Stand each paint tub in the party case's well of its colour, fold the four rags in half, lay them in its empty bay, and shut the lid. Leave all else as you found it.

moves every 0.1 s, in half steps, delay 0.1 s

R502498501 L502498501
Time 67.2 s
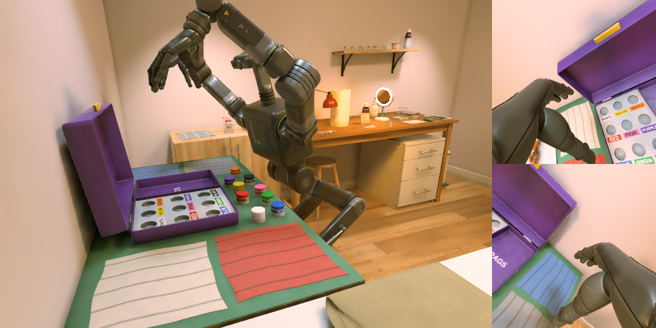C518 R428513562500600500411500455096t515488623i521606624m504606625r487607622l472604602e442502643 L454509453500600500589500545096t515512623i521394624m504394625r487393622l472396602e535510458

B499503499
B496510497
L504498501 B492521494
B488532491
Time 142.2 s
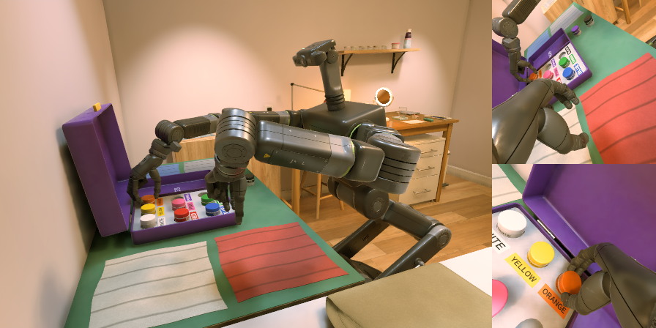C518 R416595469500600500416500446034t515521624i524570625m507571625r490543556l478542551e486549545 L490576400500600500531500405051t515486624i524421625m506421625r490460566l479461559e567547388

Rt500499500i500501500m500501500
Rt500499500i500501500
Rt500498500i500502500m500502500
Rt500498500i500502500m500502500
Rt500495500i500506500m500506500r500499501l500499501
R502498504t500495500i500507500m500507500r500499502
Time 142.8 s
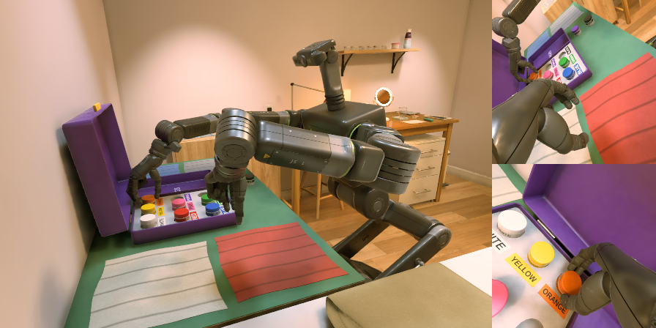C518 R416595469500600500416500446042t515518625i524574626m506574625r490543556l478542551e486549545 L490576400500600500531500405051t515486624i524421625m506421625r490460566l479461559e567547388

Rr500498506l500499504
Rr500499504l501497505
Rr500497504l501499506
Rr500499505
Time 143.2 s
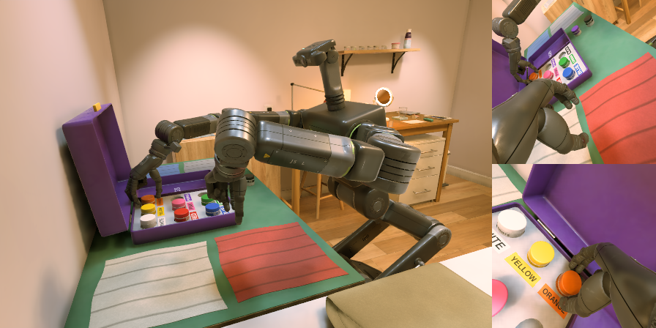C518 R416595469500600500416500446051t515514625i524580626m506580626r490541561l478539556e486549545 L490576400500600500531500405051t515486624i524421625m506421625r490460566l479461559e567547388

Rl500501503
hold
Rr500500502
Rr500500501
Rl501499501
hold
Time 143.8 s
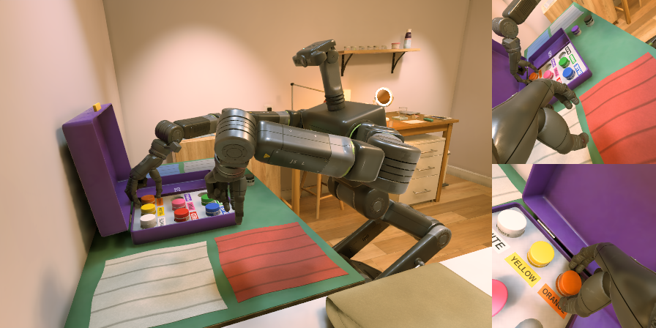C518 R416595469500600500416500446051t515514625i524580626m506580626r490540566l478539559e486549545 L490576400500600500531500405051t515486624i524421625m506421625r490460566l479461559e567547388

R503492503t500495500i500506500m500505500
R503482503
R503466503
R505450504m500502500
R517446514500498500500e502468517
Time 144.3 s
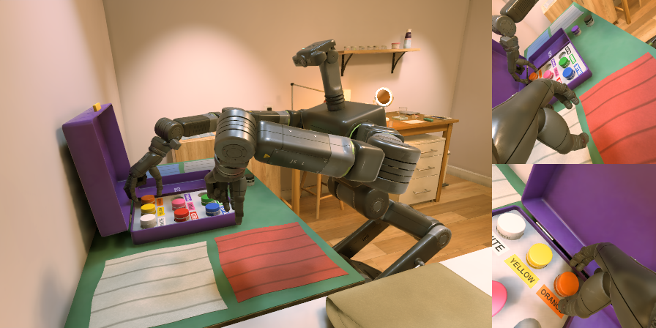C518 R416591469500600500416500446061t515509625i524585626m506585625r490540566l479539560e486546544 L490576400500600500531500405051t515486624i524421625m506421625r490460566l479461559e567547388

R540450533500496500500
R559466554500494500500
R575484567500492500500
R582496570500490500500e495484613
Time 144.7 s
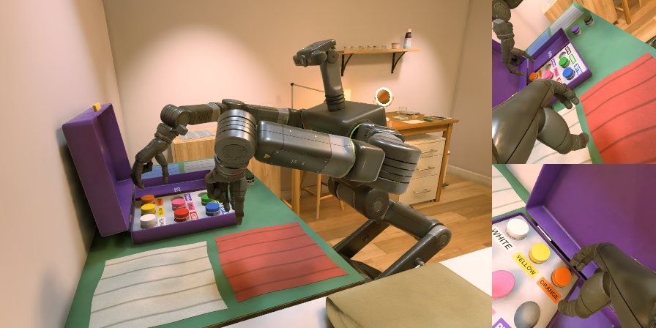C518 R425583476500600500418500443062t515509625i524585626m506585625r490540566l479539560e484539563 L490576400500600500531500405051t515486624i524421625m506421625r490460566l479461559e567546388

R583498569500490500500e504482602
R585498567500490497500
R583498569500490497500
R582500567501490498500
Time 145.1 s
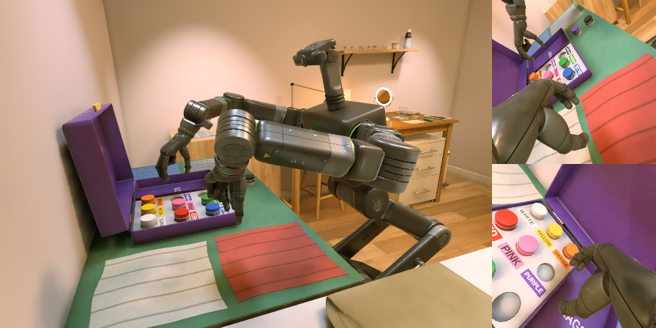C518 R442582490499600500422499438062t515509625i524585626m506585625r490540566l479539560e486536584 L490576400500600500531500405051t515486624i524421625m506421625r490460566l479461559e567546388

R583498569501490498500e522496583
R583498569501490498500e526498581
R582498567501490498500e529502578
R583496569501490498500e533504579
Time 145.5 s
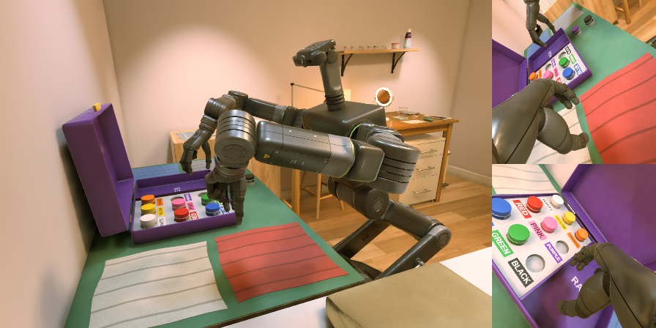C518 R458583504499600500426499432062t515509625i524585626m506585625r490540566l479539560e491536601 L490576400500600500531500405051t515486624i524421625m506421625r490460566l479461559e567546388

R583500569500490497500e536510573
R576506562501490498500e535512570
R565516553501490498500
R548532539
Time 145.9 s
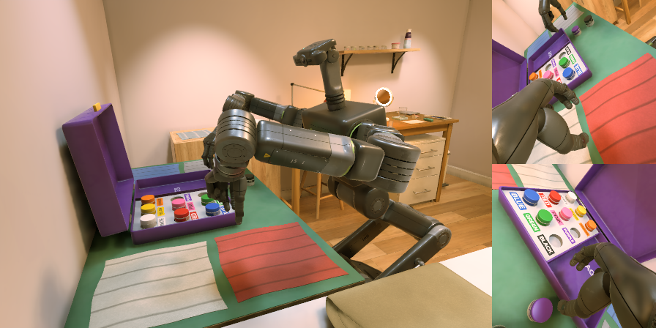C518 R474583517499600500431499427062t515509625i524585626m506585625r490540566l479539560e498538615 L490576400500600500531500405051t515486624i524421625m506421625r490460566l479461559e567547388

R528546526
R515558513
R506558505
R503550503
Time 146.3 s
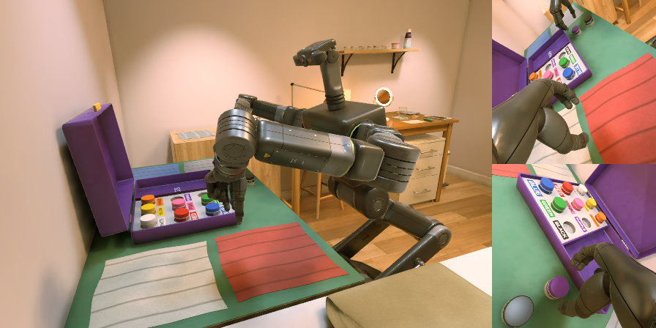C518 R480594521500600500433500426062t515509625i524585626m506585625r490540566l479539560e499544619 L490576400500600500531500405051t515486624i524421625m506421625r490460566l479461559e567546388

R502536501
R502520501
R503512503500500500500
hold
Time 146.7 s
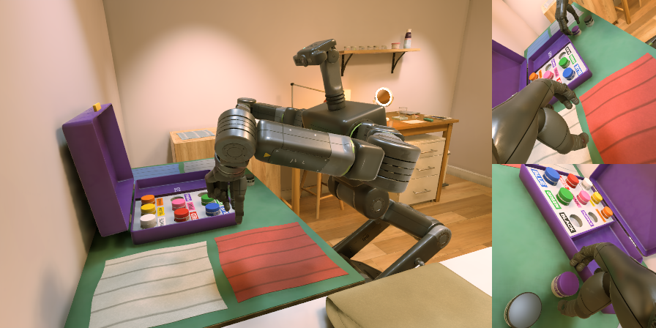C518 R480599521499600499433498426061t515509625i524585626m506585625r490540566l479539560e499546619 L491576401500600500531500405051t515486624i524421625m506421625r490460566l479461559e567546388

Rm500501500
hold
Rt500502500i500498500m499498500
Rt500508500i500492500m499492500
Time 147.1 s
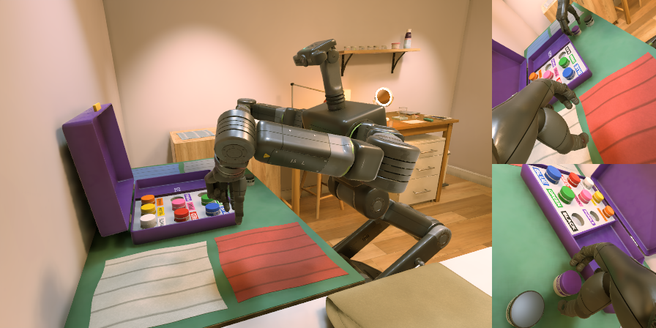C518 R480600521499600499433499426060t515509625i524585626m507583625r490540566l479539560e499547619 L490576400500600500531500405051t515486624i524421625m506421625r490460566l479461559e567547388

Rt500511500i500488500m500488500
Rt500511500i500488500m500488500
Rt500510500i500488500m500495500
Rt500509500i500494500m500501500
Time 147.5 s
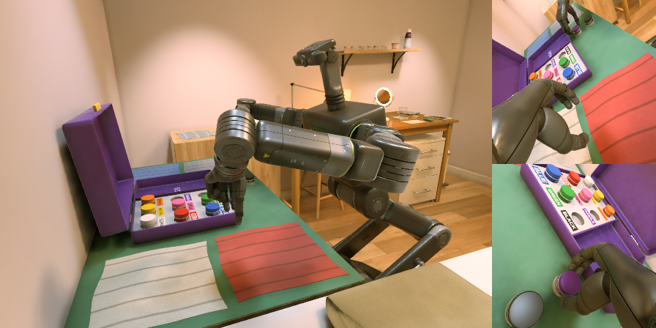C518 R480601521500600500433500426037t515519625i524572626m506571625r490540566l479539560e499547619 L490576400500600500531500405051t515486624i524421625m506421625r490460566l479461559e567546388

Rt500501499i499499499m500498499
Rt501507498i499496498m500494498r500501498l500501498
Rt501510497i499493498m500491498r500500497l501500497
Rt501512498i499494499m500494499
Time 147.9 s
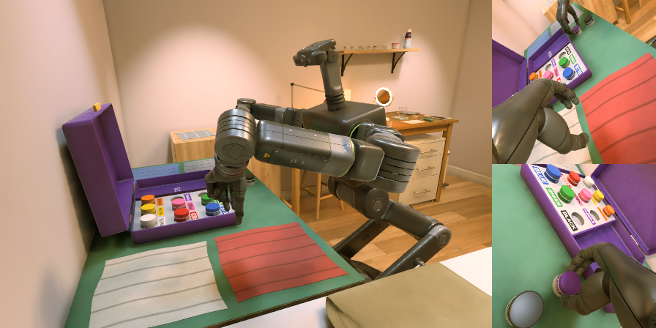C518 R480601521500600500433500426036t515520624i524571625m506570625r490540564l479539558e499546619 L490576400500600500531500405051t515486624i524421625m506421625r490460566l479461559e567546388

Rt501512498i499494499m500494499r500500497l501500497
Rr500500497
Rl500500498
Rr500500497l500500498
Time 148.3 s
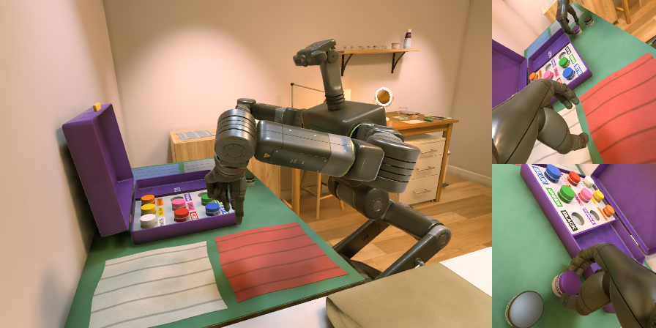C518 R480601521500600500433500426035t515520624i524570625m506570625r490540561l479539555e499546619 L490576400500600500531500405051t515486624i524421625m506421625r490460566l479461559e567546388

hold
Rr500501497l500501498
R500500500
hold
R500498500t500512498r500501498l500501498
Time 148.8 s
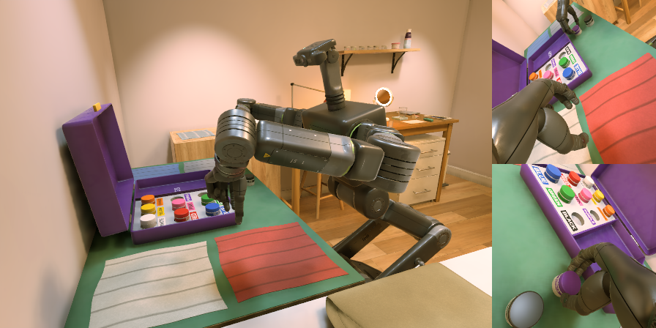C518 R480601521500600500433500426035t516520624i524570625m506570625r490541558l479540553e499547619 L490576400500600500531500405051t515486624i524421625m506421625r490460566l479461559e567546388

hold
hold
R502488501r499502499l500501499e501488498
R502476501
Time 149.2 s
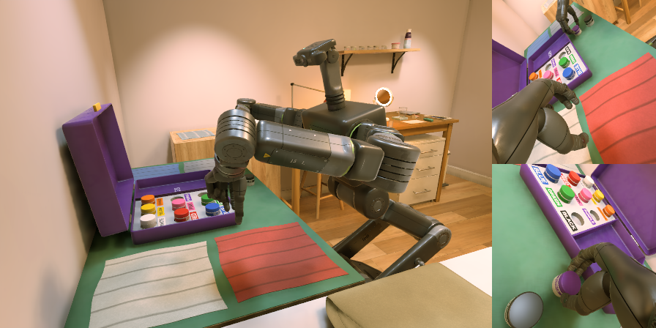C518 R479600521500600500433500426035t515520624i524570625m506570625r490542556l478541551e499546619 L490576400500600500531500405051t515486624i524421625m506421625r490460566l479461559e567546388

R503460500
R501446498
R495430493
R486422486
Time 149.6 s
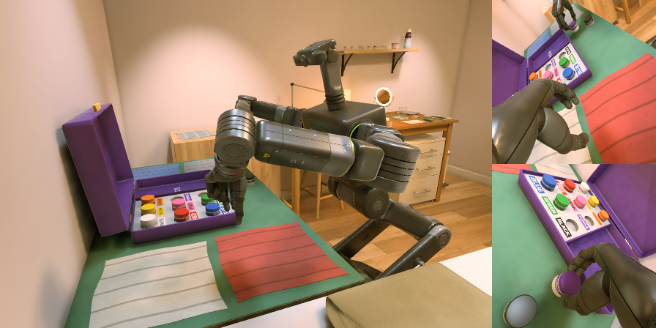C518 R479590520500600500433500426035t515520624i524570625m506570625r490543556l478542551e499541618 L490576400500600500531500405051t515486624i524421625m506421625r490460566l479461559e567546388

R467438465e480464458
R448460444500504500500
R436482429
R432494428500504500500t500513498m500493498
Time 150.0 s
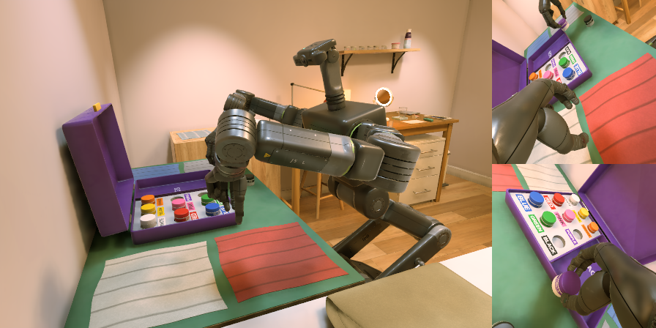C518 R469581510500600500432500427035t515520624i524570625m506570625r490543556l478542551e494535607 L490576400500600500531500405051t515486624i524421625m506421625r490460566l479461559e567546388

R432498428500504500500t500515497i499493499
R432498428499504502500t501517496m500492497e471492419
R433498427499504502500i499492498m500491497
R432498428499506502500i499492498
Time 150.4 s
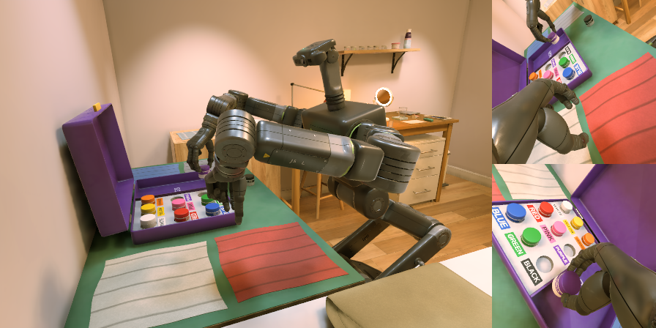C518 R455581495501600501430501429034t515521624i524570625m506570625r490543556l478542551e488534590 L490576400500600500531500405051t515486624i524421625m506421625r490460566l479461559e567546388

R433500430
R434500433499504502500
R443506440499504502500
R456512453
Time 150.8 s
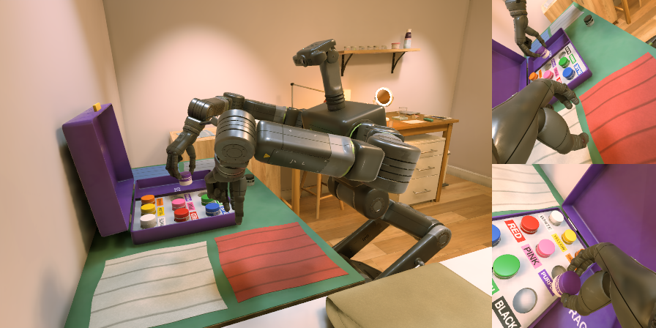C518 R442581480501600501428501431034t515521624i524570625m507570625r490543556l478542551e484537572 L490576400500600500531500405051t515486624i524421625m506421625r490460566l479461559e567546388

R473528473497502503500e496516463
R488540490
R497538500
R500528503t501511498i499495499m499494498
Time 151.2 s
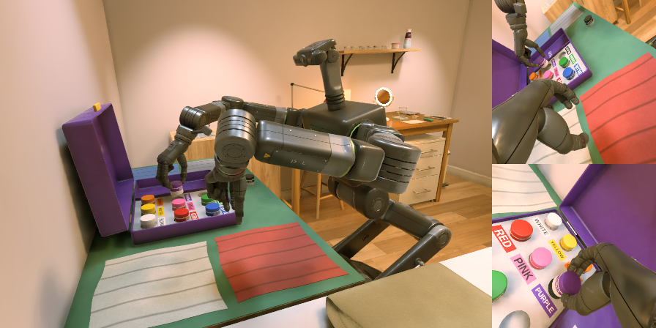C518 R438588476500600500427500432034t515521624i524570625m507570625r490543556l478542551e483540567 L490576400500600500531500405051t515486624i524421625m506421625r490460566l479461559e567546388

R500512503
hold
hold
hold
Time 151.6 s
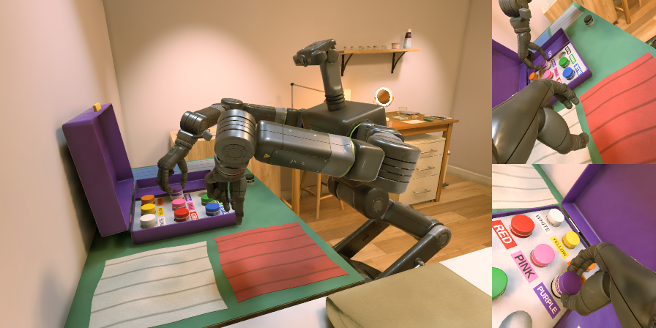C518 R438590476500600500427500432035t515520624i524570625m506570625r490543556l478542551e483541568 L490576400500600500531500405051t515486624i524421625m506421625r490460566l479461559e567546388

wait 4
R502504504
R501510506
R502514504
R500514503
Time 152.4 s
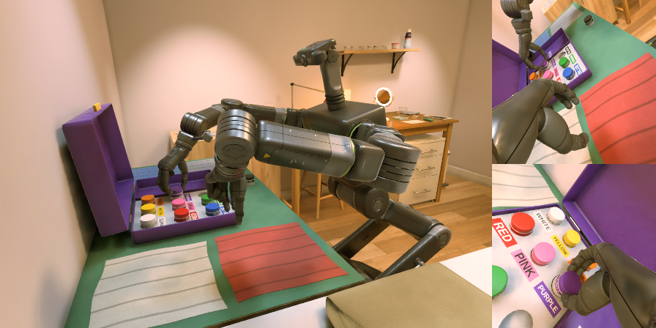C518 R438592476500600500427500432035t515520624i524570625m506570625r490543556l478542551e483542568 L490576400500600500531500405051t515486624i524421625m506421625r490460566l479461559e567546388

R502514501
R502512501
R502506501
hold
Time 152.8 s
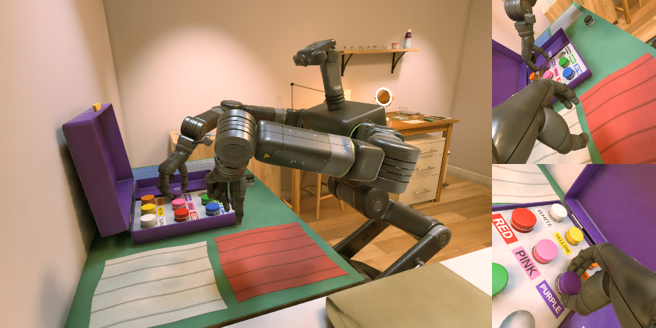C518 R438595476500600500427500432035t515520624i524570625m506570625r490543556l478542551e483544568 L490576400500600500531500405051t515486624i524421625m506421625r490460566l479461559e567546388

hold
Rt500509499i500496500m500495499
Rt500503500i500499500m500498500
Rt500499500i500501500m500501500
Rt500499500m500501500
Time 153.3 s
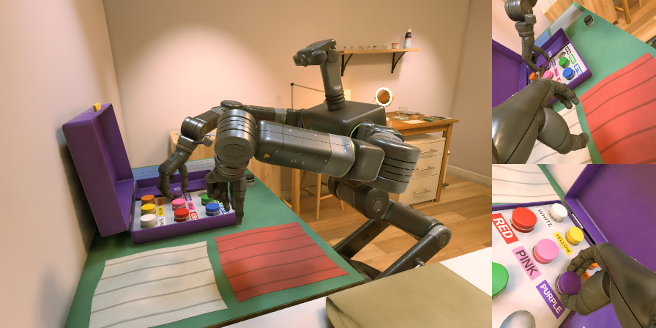C518 R438595476500600500427500432036t515519625i524571626m506570625r490543556l478542551e483544568 L490576400500600500531500405051t515486624i524421625m506421625r490460566l479461559e567546388

Rt500498500i500502500m500502500
Rt500498500i500503500m500503500
Rt500495500i500506500m500507500r500499501l500499501
Ri500507500m500508500r500499502
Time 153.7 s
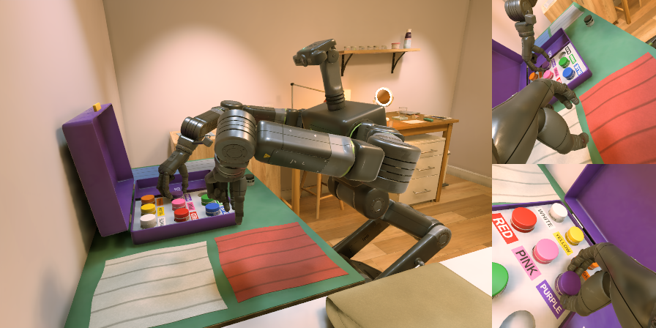C518 R438595476500600500427500432041t515517625i524573626m506573625r490543556l478542551e483544568 L490576400500600500531500405051t515486624i524421625m506421625r490460566l479461559e567546388

Rt500497500r500498506l501498505
Rr500499504l501499503
Rm501501500r501498504l501499506
Rr501498503
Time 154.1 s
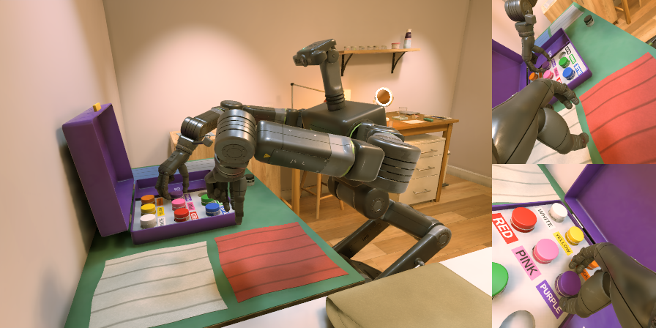C518 R438595476500600500427500432051t515513625i524579626m506580625r490541561l478540555e483544568 L490576400500600500531500405051t515486624i524421625m506421625r490460566l479461559e567546388

Rr500499503l501499504
Rl500500502
Rr500500502l500500501
Rr500500502l500500501
R502494504t500495500i500506500m500505500
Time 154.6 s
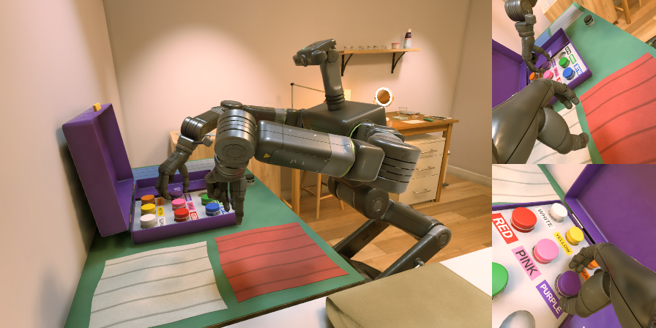C518 R438595476500600500427500432052t515513625i524579625m507580625r490539565l478539559e483544568 L490576400500600500531500405051t515486624i524421625m506421625r490460566l479461559e567546388

R502484504r500501501
R503468503
R503452503
R515446513500496500500e505470507
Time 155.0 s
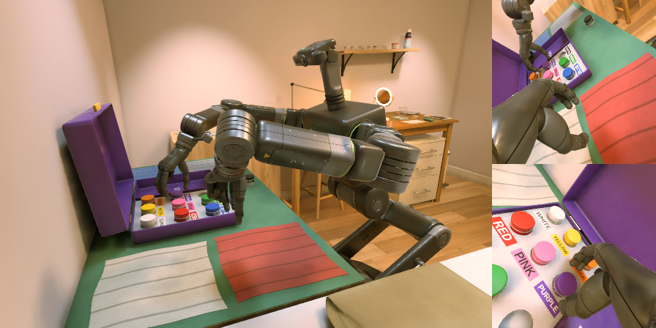C518 R438590476500600500427500432061t515509625i524585626m507585625r490540566l479539560e483541568 L490576400500600500531500405051t515486624i524421625m506421625r490460566l479461559e567546388

R536450529500488500500
R557464547500482500500
R571482558500478500500
R579494565501474498500
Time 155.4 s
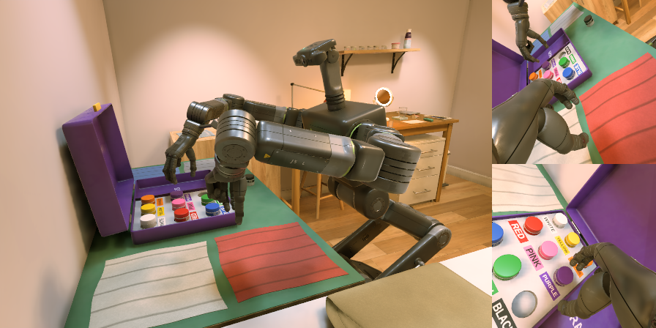C518 R448582484499600500435499424062t515509625i524585625m507585625r490540566l479539560e485537580 L490576400500600500531500405051t515486624i524421625m506421625r490460566l479461559e567546388

R582500564501474498500e515506582
R582500564501474498500e519504578
R582498564500474500500e523506579
R583498566501472498500e526510576
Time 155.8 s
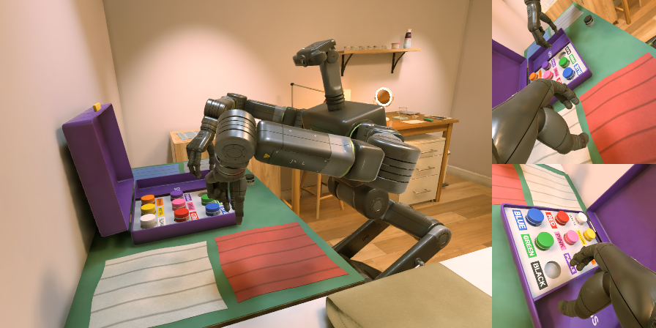C518 R464583497499600500450500413062t515508625i524585625m507585625r490540566l479539560e489538597 L490576400500600500531500405051t515486624i524421625m506421625r490460566l479461559e567547388

R582498564501474498500e528512573
R582500564500474497500e531514567
R580500566500474497500e535516568
R580498566501472498500e538516565
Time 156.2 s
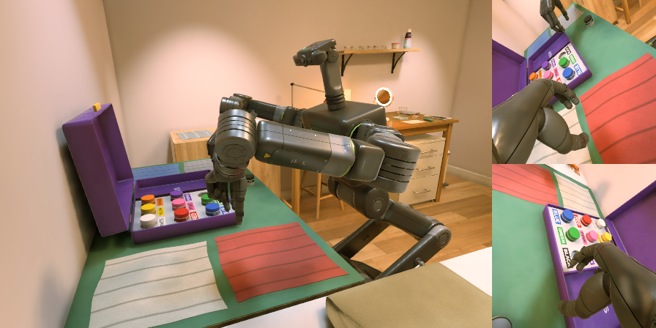C518 R481583511499600500467500406062t515508625i524585625m507585625r490540566l479539560e495541612 L490576400500600500531500405051t515486624i524421625m506421625r490460566l479461559e567547388

R580498563501474498500e539518560
R574508558501476498500e538520555
R562518548501478498500e534518546
R545534534501484498500
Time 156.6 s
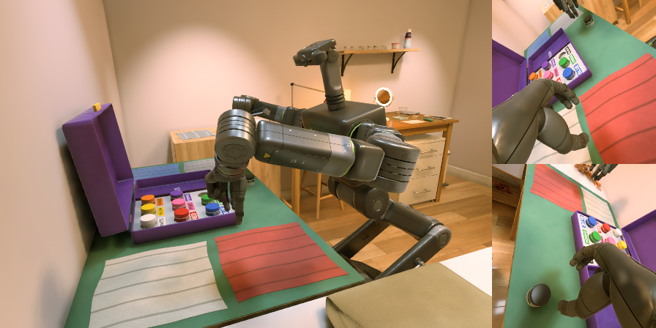C518 R495584522499600500484500401062t515508625i524585625m507585625r490540566l479539560e504544624 L490576400500600500531500405051t515486624i524421625m506421625r490460566l479461559e567546388

R526548522
R512556510498496499500
R505556504
R503548503500500500500
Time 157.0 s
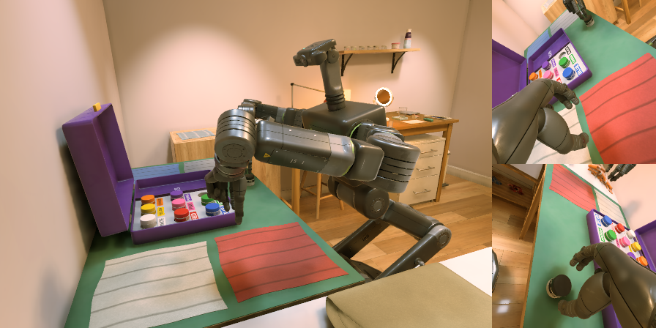C518 R499595525500600500488500401062t515508625i524585625m507585625r490540566l479539560e506549627 L490576400500600500531500405051t515486624i524421625m506421625r490460566l479461559e567547388

R502536501
R502520501
R502508501
hold
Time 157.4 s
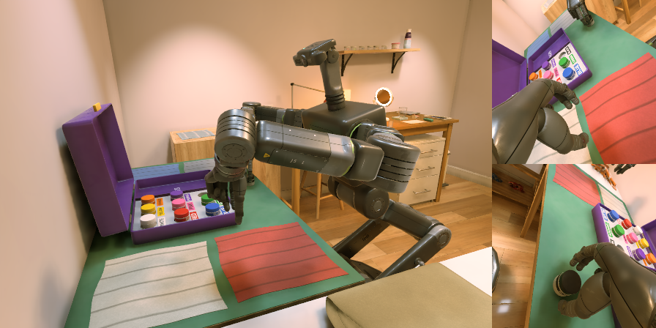C518 R499601525500600500488500401062t515508625i524585625m507585625r490540566l479539560e506552627 L490576400500600500531500405051t515486624i524421625m506421625r490460566l479461559e567546388

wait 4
R501498498
hold
hold
hold
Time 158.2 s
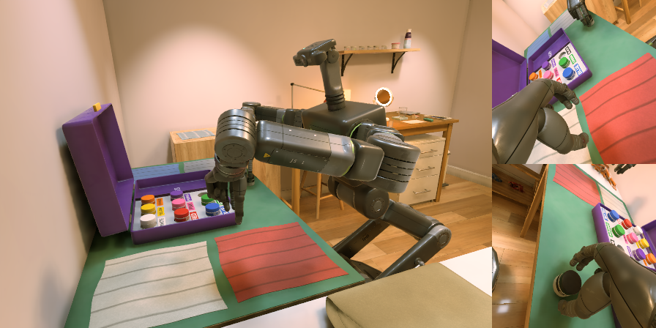C518 R499601525500600500488500401062t515508625i524585625m507585625r490540566l479539560e505552627 L490576400500600500531500405051t515486624i524421625m506421625r490460566l479461559e567546388

Rt500506500i500495500m500494500
Rt500512500i500489500m500489500
Rt500513500i500488500m500488500
Rt500511500i500488500m500488500
Rt500509500i500494500m500495500
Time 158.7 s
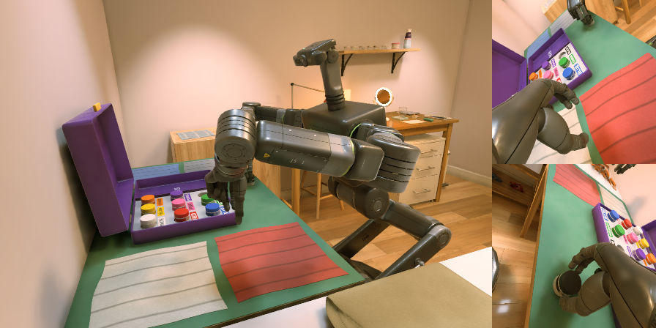C518 R499601525500600500488500401040t515520625i524575626m507574625r490540566l479539560e505552627 L490576400500600500531500405051t515486624i524421625m506421625r490460566l479461559e567546388

Rt500498500i500494500m500499500
Rt501504498i499497499m500497498l500500499
Rt501511497i499494498m499493497r500500497l500500497
Rt501516496l501500497
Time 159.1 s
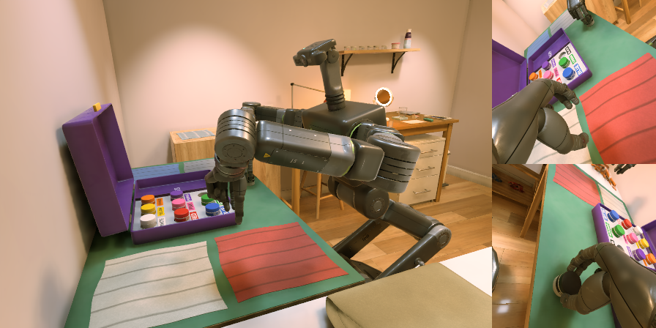C518 R499601525500600500488500401036t515519624i524570626m507571625r490540566l478539559e505552627 L490576400500600500531500405051t515486624i524421625m506421625r490460566l479461559e567547388

Rt501512498i499496499m500495499r500500497
Rt501512498i499495499r500500497l501501498
Rm500494499r500500497l501500498
Rl500500498
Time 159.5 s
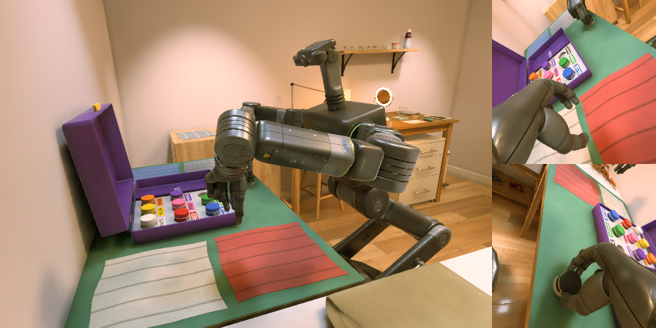C518 R499601525500600500488500401035t515521624i524571625m506571625r490540562l479540556e505552627 L490576400500600500531500405051t515486624i524421625m506421625r490460566l479461559e567546388

Rt500511498r500500497l500500498
hold
R502496501t500512498i499494499r500501497l500501498
R502488501
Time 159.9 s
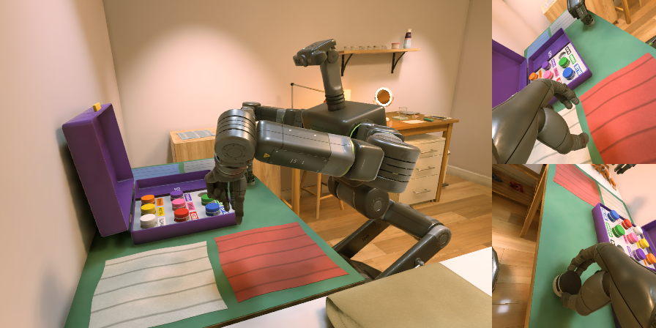C518 R499601525500600500488500401035t515521624i524571625m506571625r491540559l479540553e505552627 L490576400500600500531500405051t515486624i524421625m506421625r490460566l479461559e567546388

R502474501t501513498l500501498
R502456501m500493498r499501499
R500440500i500493499l500501499
R490426490t500514497r499501499l500501499e491462485
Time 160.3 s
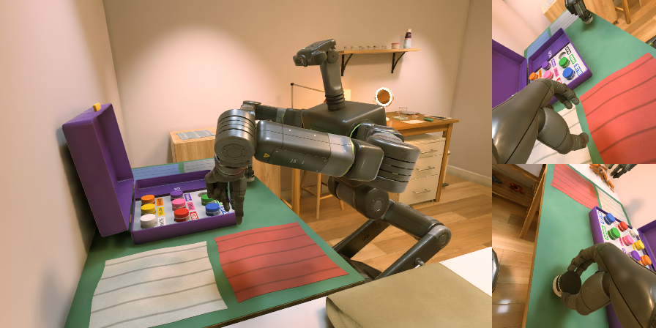C518 R499593525500600500488500401035t515521624i524571625m506571625r490541557l478541552e505549627 L490576400500600500531500405051t515486624i524421625m506421625r490460566l479461559e567546388

R479422475500504500500r500501499e480456471
R460442454500508500500r500502499
R441466436501512498500t501515497m500492498
R429488426501514498500t501516496i499492498
